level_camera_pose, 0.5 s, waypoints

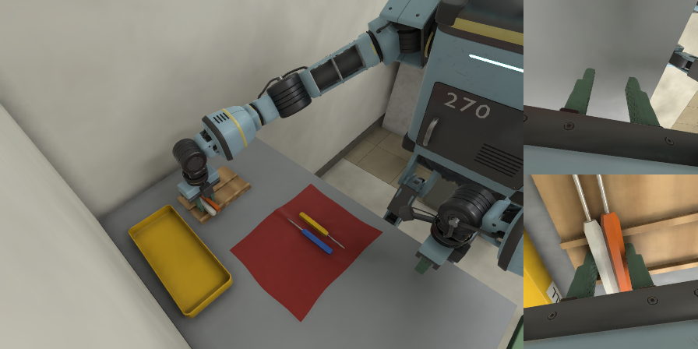R -216 753 563, 1 100 1, 71 -2 70, 34. L 340 682 321, 0 100 0, 73 0 68, 40. Base. Camera 772, -4 74 67, 100 6 0
R446688391501600501571498570034 L585671330500600500573500568040 B500500500

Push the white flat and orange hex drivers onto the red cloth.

R459677388500600501572499570000
